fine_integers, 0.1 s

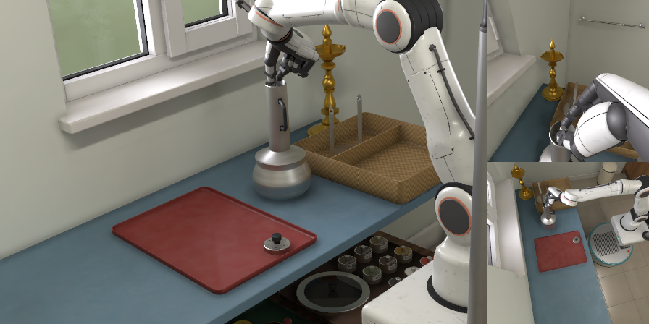R 780 -195 331, 50 -1 -87, -2 -100 0, 0, tips 22 53 176, 23 80 178, 10 64 89, -14 61 80, -31 59 73. Camera -629 1104 951, 70 -58 -41, -66 -75 -8
78040,-19451,33083,30283,-289,8052,0,2198,5258,17624,2267,8044,17796,959,6422,8908,-1430,6125,7976,-3107,5934,7257

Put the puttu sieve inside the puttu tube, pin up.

78061,-19481,32776,30288,-299,8043,0,2434,6752,17128,2468,6632,17303,954,6415,8884,-1468,6099,7982,-3031,5890,7290
